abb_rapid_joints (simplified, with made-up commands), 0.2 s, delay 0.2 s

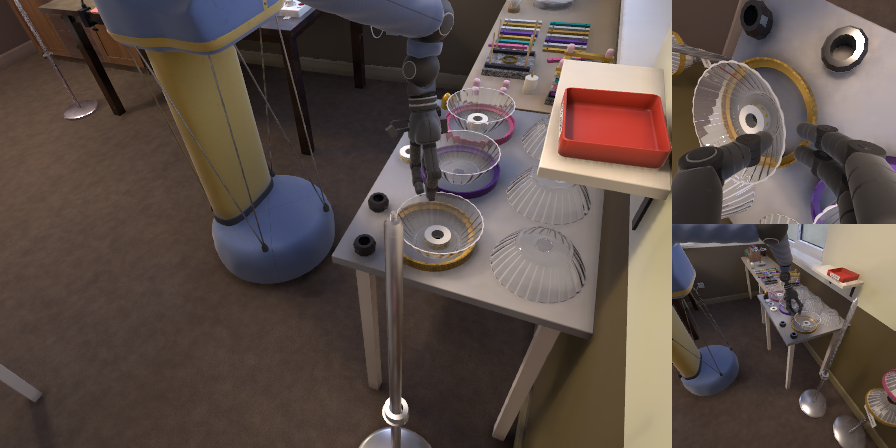R joints 96 27 -123 98 -75 -20 37, 820 -250 820, 26 -36 -90, -53 73 -44, 26, tips 0 -25 177, 15 24 178, -15 23 178. Torso joints 725. Base. Camera 1082 -972 1500, -42 56 -71, 85 51 -10
MoveAbsJ [96.2,26.7,-122.7,97.7,-74.8,-20.0,36.6], v10, fine, tool0;
g_MoveTo 25.7;
Set_thumb [0.0,-24.7,176.7];
Set_index [15.2,23.6,178.4];
Set_middle [-15.2,23.4,178.3];
Set_torso [725.0];
Set_base [0.0,0.0,0.0];

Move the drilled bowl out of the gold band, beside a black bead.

MoveAbsJ [95.1,26.9,-123.1,96.5,-73.6,-21.0,35.4], v30, fine, tool0;
g_MoveTo 25.9;
Set_thumb [0.0,-25.1,176.8];
Set_index [15.2,23.7,178.4];
Set_middle [-15.2,22.4,177.5];
